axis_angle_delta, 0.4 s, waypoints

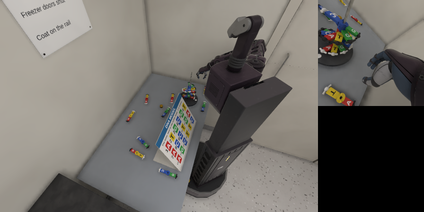R 482 -195 913, 0 0 -100, 65 76 0, 30, tips 13 18 104, 20 60 105, 5 61 105, -8 33 56, -18 33 50. Base. Camera -351 510 1752, 62 -22 -76, -38 -92 -5

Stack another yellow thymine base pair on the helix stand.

position: -1.0 -7.1 -8.2; rotation: -0.01 -0.02 -1.00 8.8; gripper: 3.0; thumb: 0.0 -0.1 0.0; index: 0.0 0.1 0.0; middle: 0.0 0.1 0.0; ring: 0.0 0.0 0.0; little: 0.0 0.0 0.0
base: 0.0 0.0 0.0
